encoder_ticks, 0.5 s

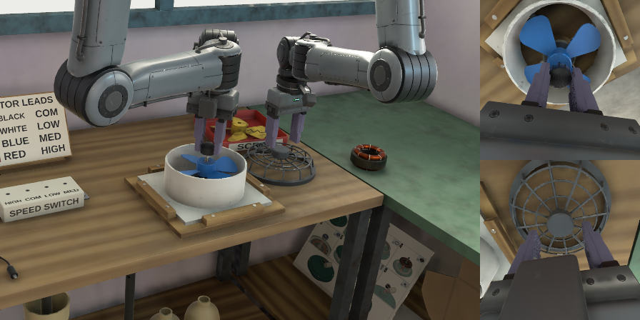R joints -31 -5 6 114 8 -83 -16, 245 -276 80, 0 0 -100, 0 -100 0, 62. L joints 3 10 -76 104 47 -97 161, 199 -38 122, -1 1 -100, -74 -67 0, 30. Torso joints 624. Base. Camera -850 676 696, 72 -55 -43, -56 -82 11
1699,1994,2114,3351,2144,1099,1868,62,2081,2163,1181,3230,2583,940,3885,30,624,0,0,2048

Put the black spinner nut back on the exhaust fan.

1700,1995,2114,3343,2144,1107,1868,62,2078,2163,1183,3225,2589,946,3878,1,624,0,0,2048
